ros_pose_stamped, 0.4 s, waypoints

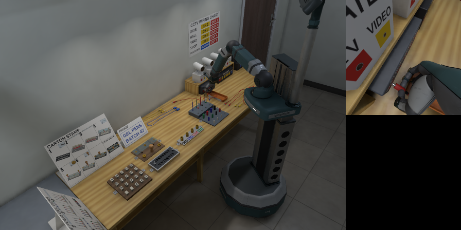R 245 -572 24, 62 -1 -78, -71 -42 -56, 1, tips 18 34 107, 21 55 108, 6 46 62. Base. Camera 914 1293 1243, -15 -79 -59, -97 23 -6
pose: {position: {x: 0.2453, y: -0.5721, z: 0.0243}, orientation: {x: -0.796, y: 0.508, z: -0.282, w: 0.172}}
gripper: {position: 0.0012}
thumb: {thumb_x: 0.0181, thumb_y: 0.0340, thumb_z: 0.1066}
index: {index_x: 0.0214, index_y: 0.0549, index_z: 0.1085}
middle: {middle_x: 0.0063, middle_y: 0.0456, middle_z: 0.0620}
base: {forward: 0.0000, left: 0.0000, turn_left: 0.000}

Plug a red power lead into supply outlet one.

pose: {position: {x: 0.2479, y: -0.5736, z: 0.0242}, orientation: {x: -0.796, y: 0.507, z: -0.282, w: 0.172}}
gripper: {position: 0.0000}
thumb: {thumb_x: 0.0195, thumb_y: 0.0471, thumb_z: 0.0995}
index: {index_x: 0.0215, index_y: 0.0421, index_z: 0.0996}
middle: {middle_x: 0.0063, middle_y: 0.0457, middle_z: 0.0620}
